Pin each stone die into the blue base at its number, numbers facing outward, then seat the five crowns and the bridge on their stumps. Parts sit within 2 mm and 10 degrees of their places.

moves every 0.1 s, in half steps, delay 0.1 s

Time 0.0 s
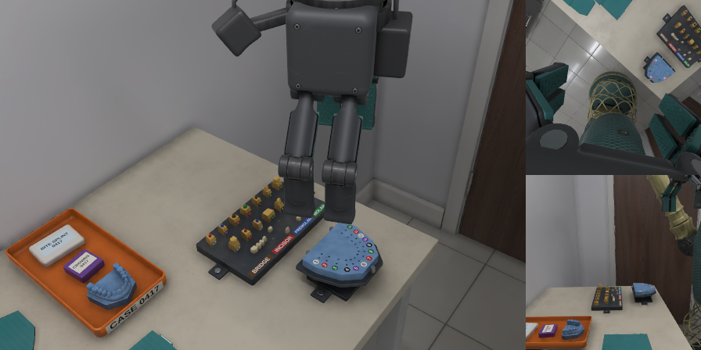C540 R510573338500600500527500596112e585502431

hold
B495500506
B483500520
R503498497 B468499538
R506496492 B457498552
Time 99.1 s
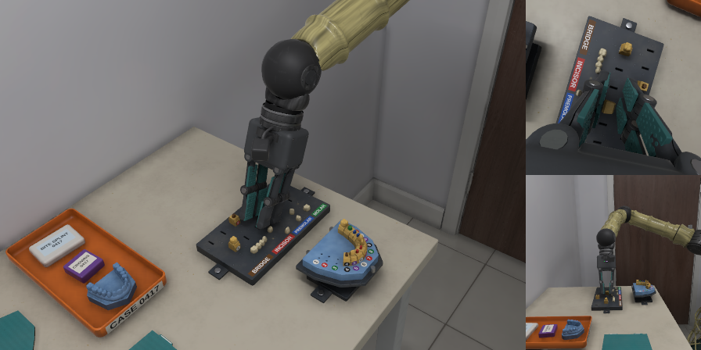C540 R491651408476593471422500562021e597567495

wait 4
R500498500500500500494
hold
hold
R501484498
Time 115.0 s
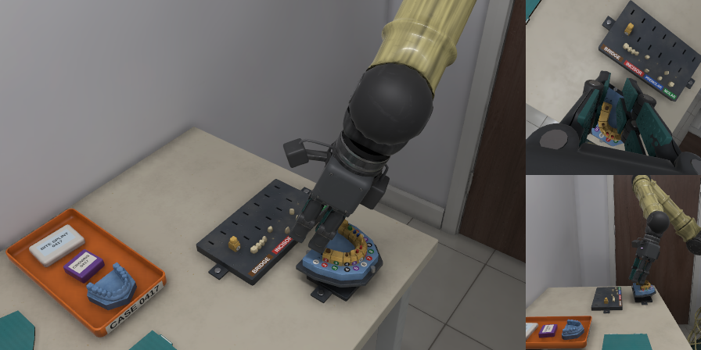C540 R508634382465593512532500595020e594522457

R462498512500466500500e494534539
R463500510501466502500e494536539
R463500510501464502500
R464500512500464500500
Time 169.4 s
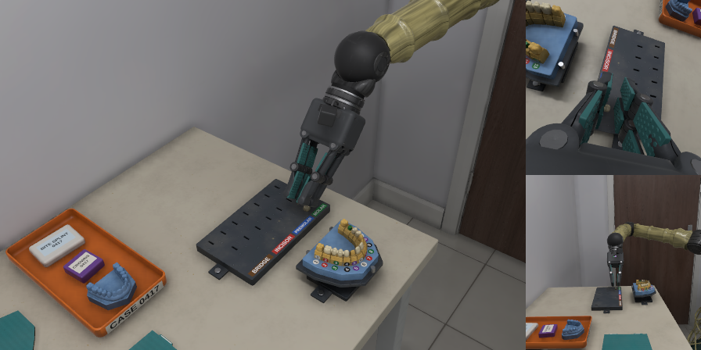C540 R508647414457575449424500565015e628594515

R501506498500498500500
R501514498
R500518500500498500500
R500514500
R499508498
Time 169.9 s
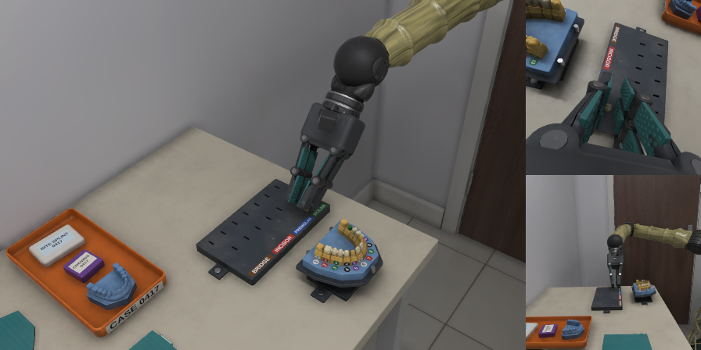C540 R508651414458575449423500564015e628594515

hold
hold
R499500498500500500493
hold
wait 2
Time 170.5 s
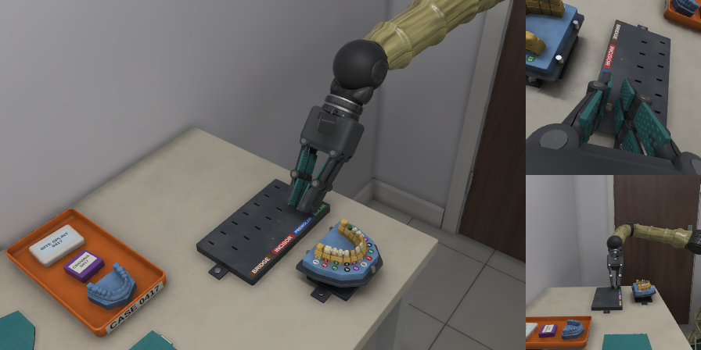C540 R508651414458575449423500563015e628594515

hold
hold
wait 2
R501482498500498500500
R503466497500494500500
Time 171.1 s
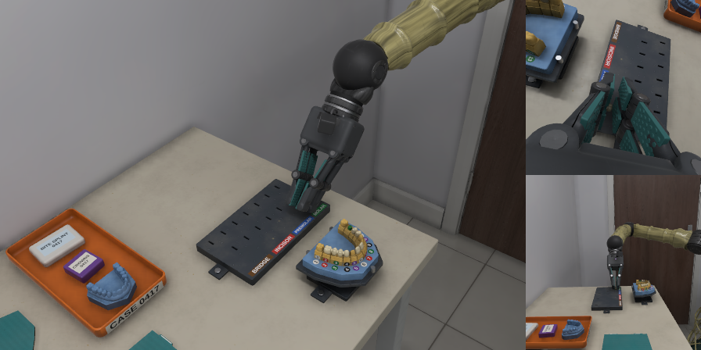C540 R508651414458575448423500563009e628594515

R506460492500482500500
R507460488500472500500
R508458483500466500500
R511460480500462500500
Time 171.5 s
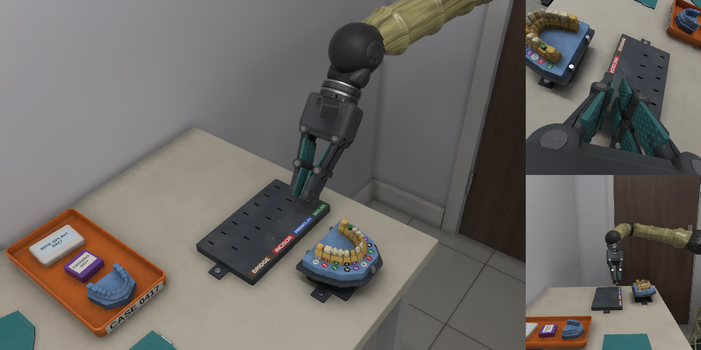C540 R509642412466575443414500551009e626592514

R513464478500462500500
R513472478500462500500
R514478476500462500500e466494488
R516484473500462500500e466494488
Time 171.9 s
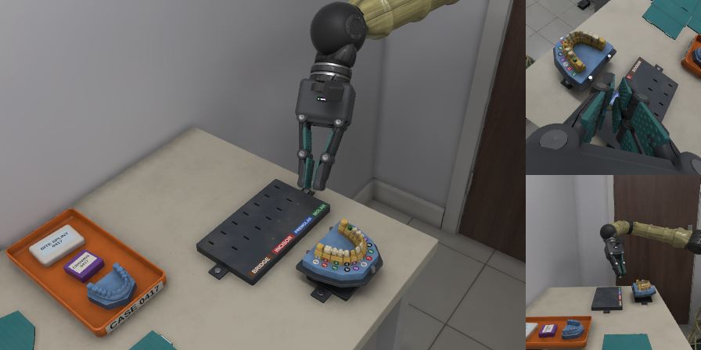C540 R512635408484575435403500524009e620589512

R518490473500462500500
R517492471500462500500
R519494468499462498500
R519498470499464498500
